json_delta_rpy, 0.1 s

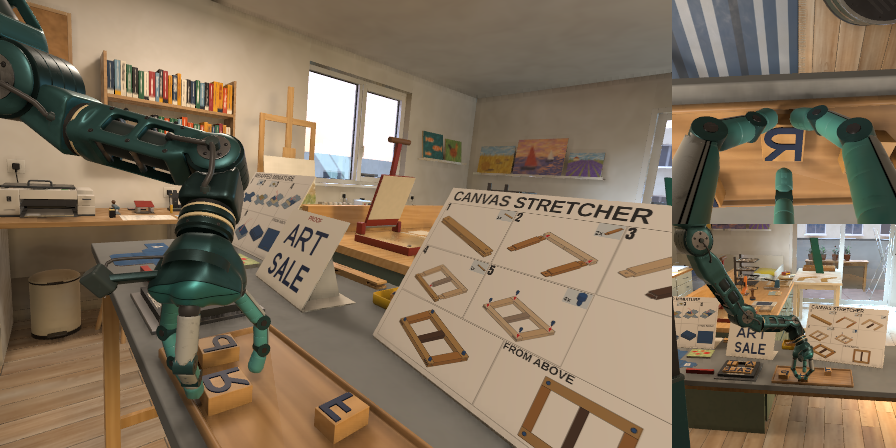R 510 -133 41, 0 -1 -100, -7 100 -1, 48, tips 0 -16 152, 13 8 153, -57 33 152. Base. Camera 635 -498 271, 4 99 -14, 100 -3 7

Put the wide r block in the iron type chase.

{"arm": {"position": {"x": -0.1, "y": 0.6, "z": -0.9}}}
